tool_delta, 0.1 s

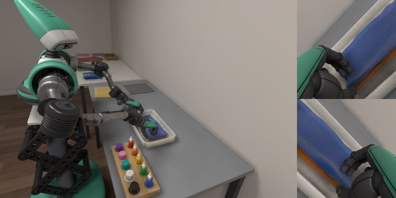R 35 582 761, 15 99 6, 81 -16 57, 25, tips 15 27 124, 23 67 125, 6 67 125, -10 40 66, -21 39 59. L -52 580 959, 16 99 6, -97 17 -18, 25, tips 15 -27 124, 24 -67 125, 6 -67 125, -10 -40 66, -21 -39 59. Base. Camera 1446, 2 43 90, 100 -5 0

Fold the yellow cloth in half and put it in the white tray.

R500501497500500500501t500500500i500500500m500500500r500500500l500500499 L500499497500500500499t500500500i500500500m500500499r500500500l501500499 B500500500
